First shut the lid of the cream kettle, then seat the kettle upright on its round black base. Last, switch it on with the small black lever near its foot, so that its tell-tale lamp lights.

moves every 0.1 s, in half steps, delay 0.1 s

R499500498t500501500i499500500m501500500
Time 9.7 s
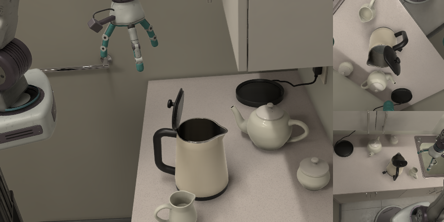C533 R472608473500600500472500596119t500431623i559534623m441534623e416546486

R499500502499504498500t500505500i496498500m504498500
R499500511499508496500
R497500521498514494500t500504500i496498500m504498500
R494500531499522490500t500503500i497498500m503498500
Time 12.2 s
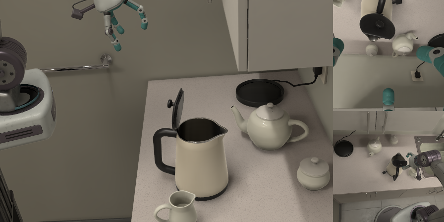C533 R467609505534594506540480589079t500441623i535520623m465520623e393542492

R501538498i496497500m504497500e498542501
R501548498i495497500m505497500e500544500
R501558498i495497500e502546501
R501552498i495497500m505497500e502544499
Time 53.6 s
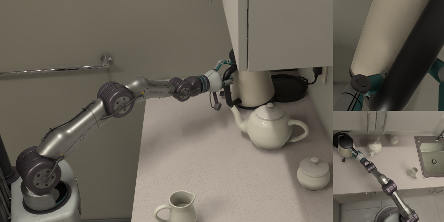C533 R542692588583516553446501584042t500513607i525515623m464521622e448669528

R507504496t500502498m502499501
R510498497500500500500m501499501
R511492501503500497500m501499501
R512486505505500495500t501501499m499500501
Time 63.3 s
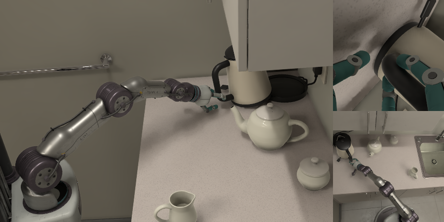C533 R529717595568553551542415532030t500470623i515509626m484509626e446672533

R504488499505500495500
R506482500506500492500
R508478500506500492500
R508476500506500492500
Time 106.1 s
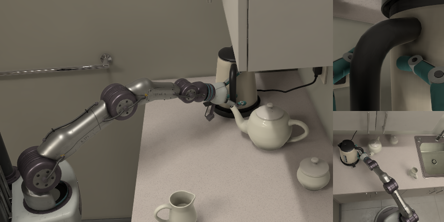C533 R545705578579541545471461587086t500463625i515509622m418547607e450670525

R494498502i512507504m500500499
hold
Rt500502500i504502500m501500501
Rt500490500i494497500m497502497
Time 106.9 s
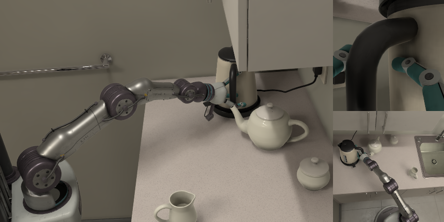C533 R544705579579541545470461587085t500454623i509505624m421546610e450670525

R499500498500500500500i499499500
R499498496
hold
Rm499501499
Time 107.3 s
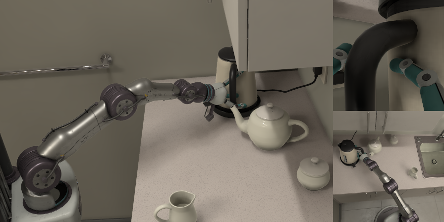C533 R544705579579541545470461587084t500453623i508504624m422545611e450670525

hold
hold
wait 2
R497496497
hold
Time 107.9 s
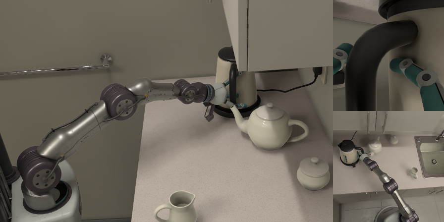C533 R544705579579541545470461587085t500453623i508504624m421545610e450670525

hold
hold
R492504492502500501500
R484510488503502503500
R477510483
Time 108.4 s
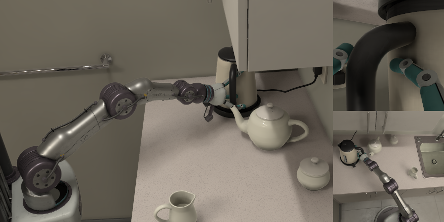C533 R542706578579541545471460587085t500453623i508504624m421546610e449668525

R474508480
R469504477
R465502478498498499500
R459500480
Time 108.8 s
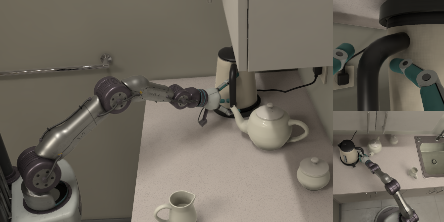C533 R536708574579541545471461587085t500453623i508504624m421546610e446661523

R456500483498498499500
R457498487498498501500
R464498489500498500500
R478498494
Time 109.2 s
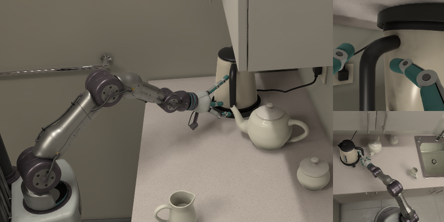C533 R528708572579541546469461587085t500453623i508504624m421546610e441654521

hold
hold
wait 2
R497500497503502505500t500504500i495497499m518490511
R495500497508504508500m524486513
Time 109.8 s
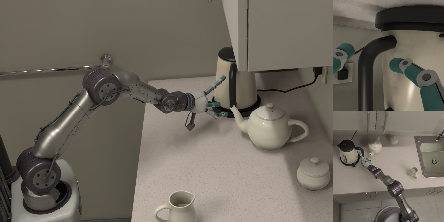C533 R527708572578541546469461587084t500453623i508504624m422545611e441654521

R492500500514508515500
R488502503520510520500
R486504504523514523500m506496501
R486506504525514524500m505497500
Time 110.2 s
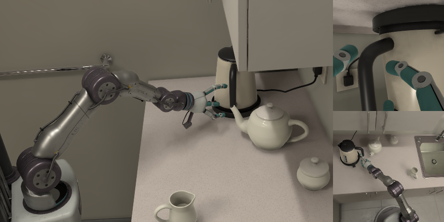C533 R525709573576545546480449583061t500456623i503502623m444532623e440653521

R486504504525516524500t500496500m505497500
R485504504523516525500m504498500
R485504504523516523500m504497500
R487504506525516522500m505497500
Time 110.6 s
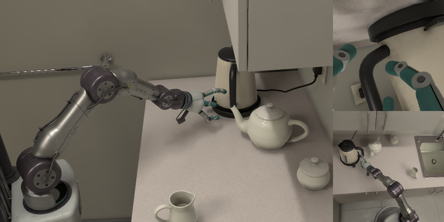C533 R523710574574550546497435576058t500454623i503502623m450529623e439652522

R489506505525518522500t500499500
R491506504525518522500m505497500
R490506503524518521500m505497500
R490506503524518521500m505497500
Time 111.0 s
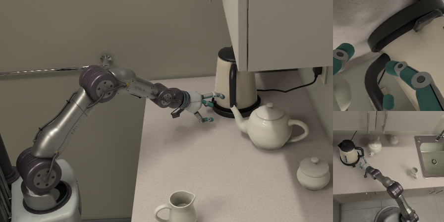C533 R521712576571554546519423561055t500452623i503502623m456526623e439652522

R493506504524518521500m505497500
R495506503524520521500m505497500
R495508503524520521500m505497500
R495508503526520520500m505497500
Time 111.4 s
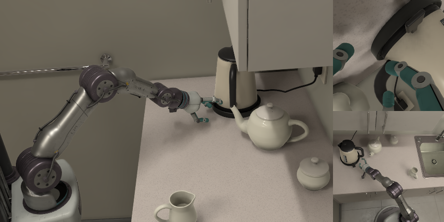C533 R519713577569556546538418543050t500452623i503502623m462522623e439653523

R495508503525520518500m504497500
R495508503525520518500m504497500
R496510501524520519500m504498500
R498508501524520519500m504498500
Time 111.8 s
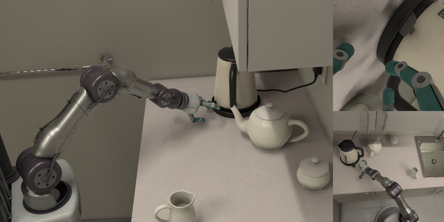C533 R518715578568557546552418524047t500452623i503502623m466520623e439653524

R499508502525520518500m504498500
R497508503525522518500m504498500
R497510503525522518500m504498500
R499510502525520518500m504498500
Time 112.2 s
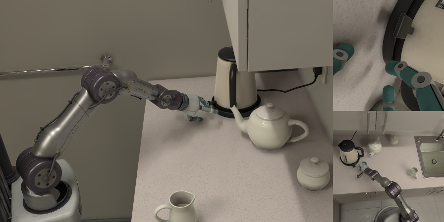C533 R518718579567558546566425498043t500452623i503502623m471517623e440655525

R499510502525520518500m504498500
R501510504525520518500m504498500
R501512504523520517500m504498500
R503512505521518515500m504498500
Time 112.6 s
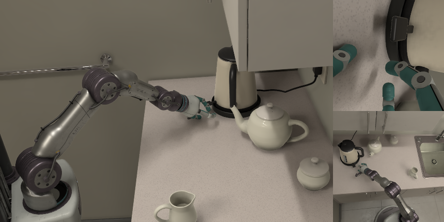C533 R518719580567558547572435478038t500455623i503502623m474515623e440656526

R505514505521516515500m504498500
R508514506520516513500m504498500
R512516505520516511500m504498500
R516518506517516510500m504498500
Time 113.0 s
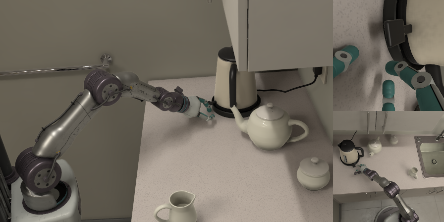C533 R519721582567558547575449457033t500458623i503502623m479512623e441659527

R516518504515512509500m504498500
R515518502510510508500m504498500
Rm504498500
R509514496500502500500m504498500
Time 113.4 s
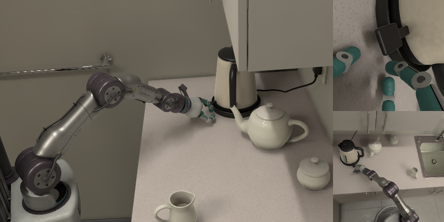C533 R520723584567557548574459446028t500460623i503502623m484509623e443661528

Rm504498500
Rm504497500
Rm504497500
Rm505497500
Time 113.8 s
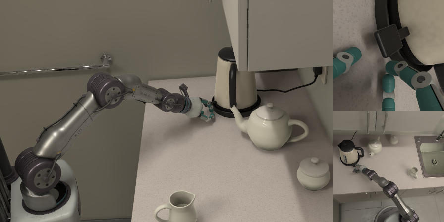C533 R520723584567557548573460445024t500460623i503502623m488507623e443661528

Rm505497500
Rm505497500
Rm505497500
Rm506497499
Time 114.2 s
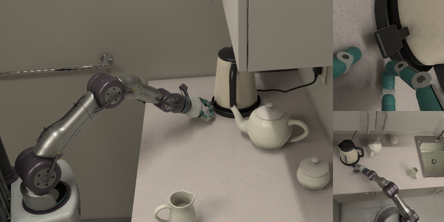C533 R520723584567557548573460445022t500460623i503502623m492505624e443661528

Rt500508500i490494494m511494493
Rt500519496i478487482m522487482
Rt500530491i470482468m530482468
R510504491t500526490i470483466m533481465
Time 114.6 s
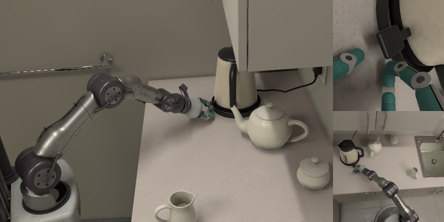C533 R520724584567558547574460446010t500473621i501501622m494503624e443662528

Rt500517493i473484468m534481464
Rt500507498i484491480
Rt500491509i527516527m487508511
Rt500490509
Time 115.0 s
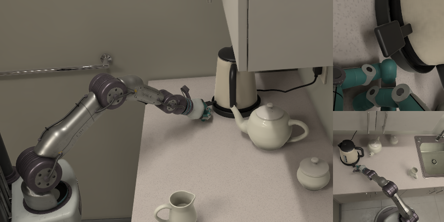C533 R521725583567557547573459446025t500492614i472484588m515491606e443662528

Rt500493506
Rt500503502
R499498496t500507501
R498494494t500508500
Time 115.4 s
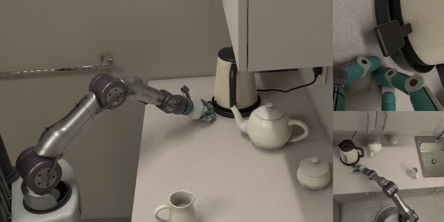C533 R521725583567557547573459446007t500485623i494497617m492505626e443662528

R500490492t500508499
R499488490498500499500t500507499
Rt500507499
R501496496t500506498i501500500m507496496
